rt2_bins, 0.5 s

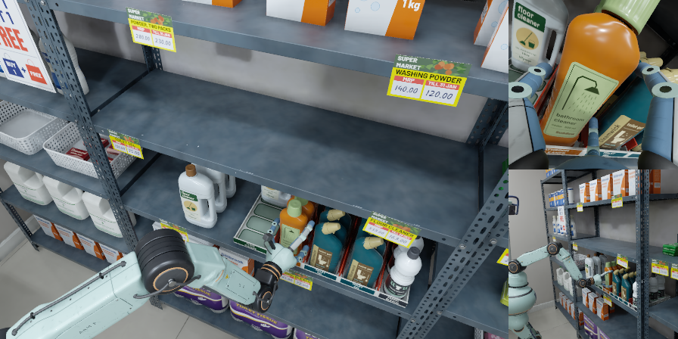R 654 -388 137, 99 -13 1, -13 -99 -3, 130, tips 0 -73 146, 63 37 147, -63 36 147. Base. Camera -35 -557 1071, 66 30 -69, 42 -91 0

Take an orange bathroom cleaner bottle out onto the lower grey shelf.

0 128 129 128 128 128 128 80 128 142 130 116 121 130 141 121 130 128 128 128
